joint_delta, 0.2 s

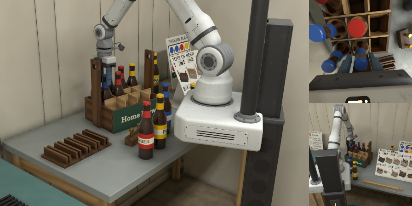R joints 17 35 107 0 38 106, 556 -152 210, 0 0 -100, -83 55 0, 46. Torso joints 602. Base. Camera -62 1393 733, 23 -91 -35, -97 -25 2

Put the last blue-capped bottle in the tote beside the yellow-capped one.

R500482498500519500500 B500500500
